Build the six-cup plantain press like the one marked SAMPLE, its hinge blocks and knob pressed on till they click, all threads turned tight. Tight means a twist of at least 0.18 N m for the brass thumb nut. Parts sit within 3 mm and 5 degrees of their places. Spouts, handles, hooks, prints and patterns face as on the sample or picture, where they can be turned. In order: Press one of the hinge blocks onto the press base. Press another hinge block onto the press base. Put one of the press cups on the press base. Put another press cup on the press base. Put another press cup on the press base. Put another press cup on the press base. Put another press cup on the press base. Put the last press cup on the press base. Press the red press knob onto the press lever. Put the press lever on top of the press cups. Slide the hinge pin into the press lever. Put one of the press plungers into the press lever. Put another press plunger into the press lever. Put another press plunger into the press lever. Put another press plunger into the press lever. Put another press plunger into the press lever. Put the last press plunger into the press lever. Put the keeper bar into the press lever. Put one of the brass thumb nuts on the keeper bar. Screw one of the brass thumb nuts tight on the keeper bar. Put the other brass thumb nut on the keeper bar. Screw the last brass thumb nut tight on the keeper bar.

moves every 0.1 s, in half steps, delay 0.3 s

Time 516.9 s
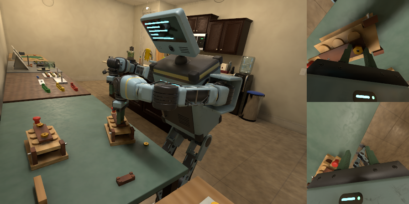C518 R434587548499600500524500597045e467548616 L465603463499600501490501400036e518544407

L500500500500390500500
L500500500500390500500
L500500500500390500500
L500500500500390500500
L500500500500390500500
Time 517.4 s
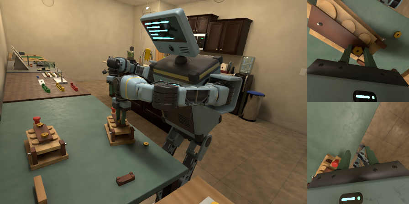C518 R434587547499600500524500597045e467548616 L465603463499600501581501442036e518544407

L500500500500390500500
L500500500500390500500e500490500
L500500500500390500500
L500500500500390500500
L500500500500390500500
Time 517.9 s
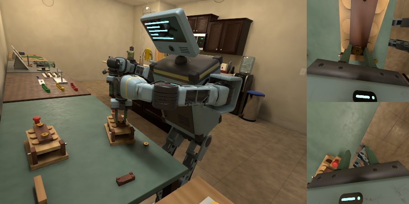C518 R434587547499600500524500597045e467548616 L465603463499600500591500542036e518543407

L500500500500390500500
L500500500500406500500
L500500500500436500500
L500500500500456500500
L500500498500462500500
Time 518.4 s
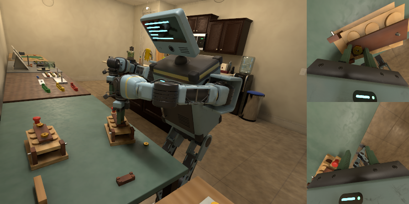C518 R434587547499600500524500597045e466549616 L465603463500600501520499598036e518542408

L500500498500464500500
L500500500500464500500
L500500502500448500500
L500500500500418500500
L500500500500398500500
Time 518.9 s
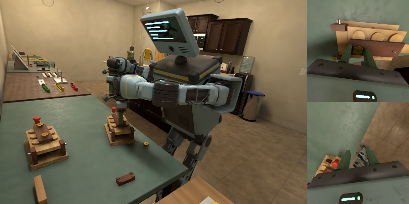C518 R434587547499600500524500597045e466549616 L465603462499600501469499595036e518541407

L500500500500392500500
L500500500500402500500e500488502
L500500500500424500500
L500500500500452500500
L500500500500480500500
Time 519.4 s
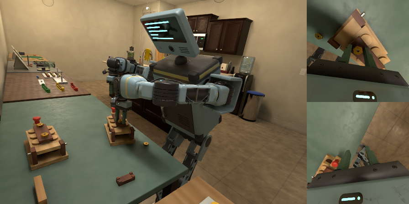C518 R434587547499600500524500597045e466549616 L465603463499600501409499541036e518541407

hold
hold
L500500500500500500464
hold
hold
hold
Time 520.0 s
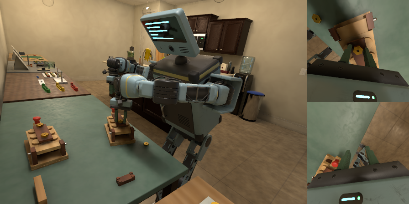C518 R434587547499600500524500597045e466548616 L465603463499600501401499512036e518539408

L500500500500526500500
L500500500500570500500
L500500500500598500500
L500500500500608500500
L500500500500594500500
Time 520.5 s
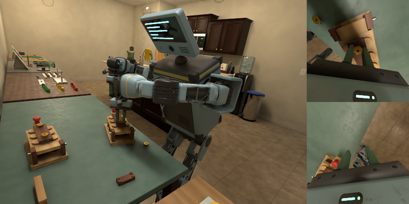C518 R434587547499600500524500597045e466548616 L465603463499600501402499520025e518539408

L500500500500564500500
L500500500500542500500
L500500500500536500500
L500500500500536500500
L500500500500536500500
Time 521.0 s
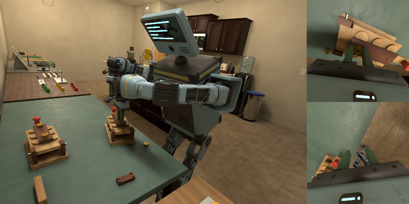C518 R434587547499600500524500597045e466548616 L465603463499600501445499584025e518541407

L500500500500552500500
L500500500500582500500
L500500500500602500500
L500500500500608500500
L500500500500610500500
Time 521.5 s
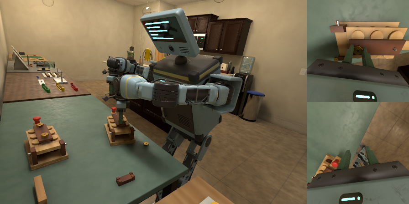C518 R434587547499600500524500597045e466548616 L465603463499600501480499598025e518542407

L500500500500610500500
L500500500500610500500
L500500500500610500500
L500500502500594500500
L500500502500564500500
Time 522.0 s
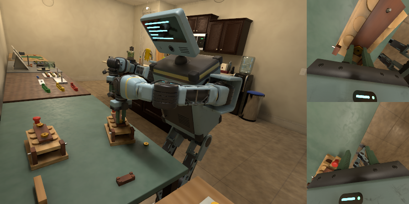C518 R434587548499600500524500597045e467548616 L465603463500600501576500564025e518543407

L500500500500544500500
L500500500500536500500
L500500500500536500500
L500500500500536500500
L500500500500538500500
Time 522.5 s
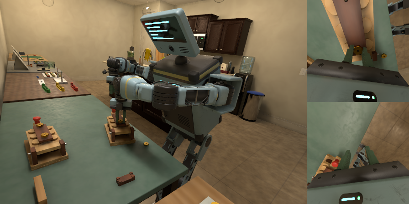C518 R434587547499600500524500597045e467548616 L465603463500600500600500495025e518544407

L500500500500544500500
L500500500500542500500
L500500500500528500500
L500500500500518500500
L500500500500516500500
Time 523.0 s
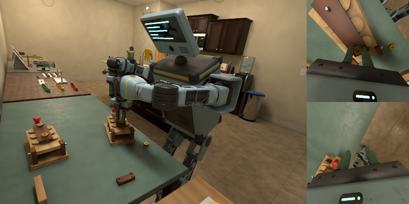C518 R434587547499600500524500597045e466548616 L465603463500600500591500459025e518544407

L500500500500516500500
L500500500500516500500
L500500500500516500500
L500500500500518500500
L500500500500518500500
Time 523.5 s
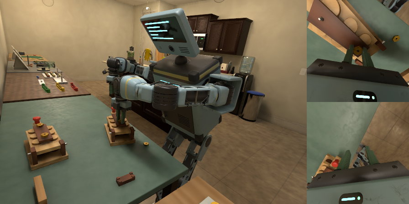C518 R434587547499600500524500597045e466548616 L465603463500600500581500441025e518544407

L500500500500516500500
L500500500500516500500
L500500500500516500500
L500500500500524500500
L500500500500538500500
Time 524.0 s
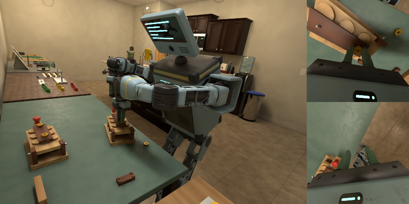C518 R434587547499600500524500597045e466548616 L465603463500600500570500429025e518544407

L500500500500546500500
L500500500500548500500
L500500500500542500500
L500500500500492500500
hold
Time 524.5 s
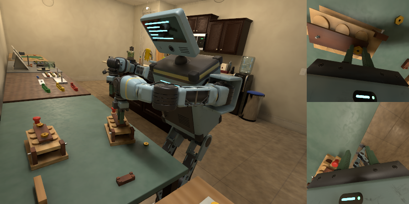C518 R434587547499600500524500597045e466548616 L465603463500600500547500411025e518544407

hold
hold
hold
L500500500500516500500
L500500500500534500500
L500500500500540500500
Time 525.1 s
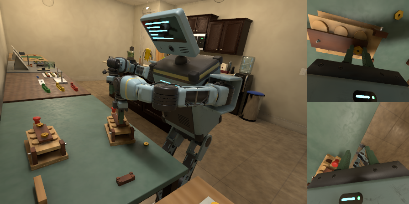C518 R434587547499600500524500597045e466548616 L465603463499600500541500409025e518545407

L500500500500538500500
L500500500500524500500
hold
hold
hold
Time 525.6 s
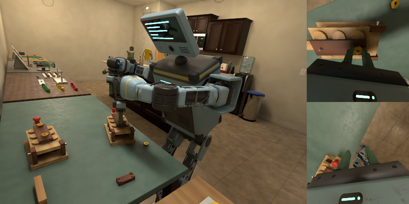C518 R434587547499600500524500597045e466548616 L465603463499600500516500401025e518545407

hold
hold
L500502500
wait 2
L500502500500516500500
L500502500500532500500
L500502500500536500500
L500502500500536500500
L500502500500538500500
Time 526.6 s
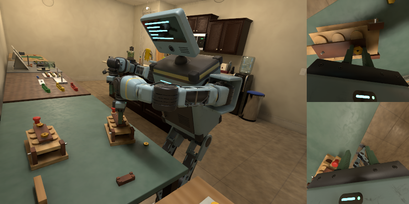C518 R434587547499600500524500597045e466548616 L465603463499600500504500400025e518545407

L500502500500536500500
L500502500500522500500
hold
hold
L500502500500516500500
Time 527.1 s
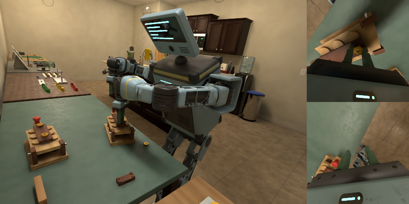C518 R434587548499600500524500597045e466548616 L465603463499600500472500404025e518545407

L500502500500528500500
L500502500500532500500
L500502500500534500500
L500502500500534500500
L500502500500530500500
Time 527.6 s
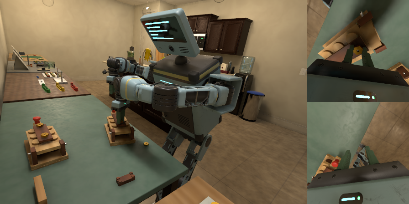C518 R434587548499600500524500597045e466548616 L465603463499600500459500409025e518545407

L500502500500520500500
hold
hold
L500502500500500500511
hold
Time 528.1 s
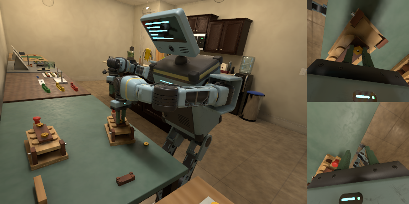C518 R434587548499600500524500597045e466548616 L465603463499600500439500421025e518545407

hold
hold
L500500500500494500500
L500500500500454500500
L500500500500412500500
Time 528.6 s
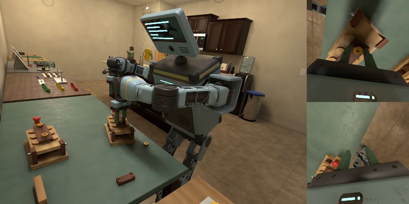C518 R434587547499600500524500597045e466549616 L465603463499600500439500421036e518545407

L500500500500394500500
L500500500500394500500
L500500500500412500500
L500500500500438500500
L500500500500466500500
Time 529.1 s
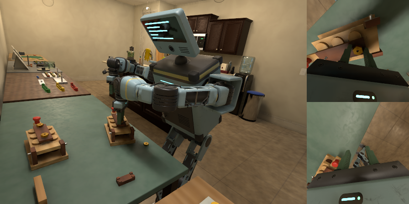C518 R434587547499600500524500597045e466548616 L465603462499600500489500401036e518545407

hold
hold
L500500500500502500464
hold
hold
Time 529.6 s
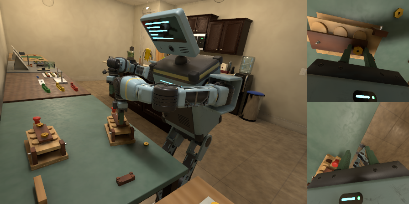C518 R434587547499600500524500597045e466548616 L465603462499600500538500407036e518545407

hold
L500500500500502500500
L500500500500512500500
L500500500500524500500
L500500500500530500500
